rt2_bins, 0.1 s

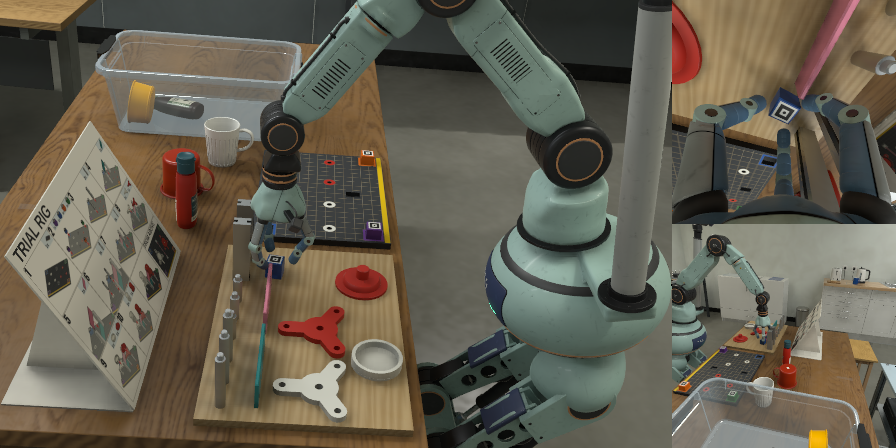R 456 40 58, 0 1 -100, 99 -14 0, 47, tips 0 -31 146, 27 16 147, -28 16 146. Base. Camera 416 1236 862, -5 -85 -52, -100 0 8

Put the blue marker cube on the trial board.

0 128 128 125 128 128 128 170 128 128 128 128 128 128 128 128 128 128 128 128
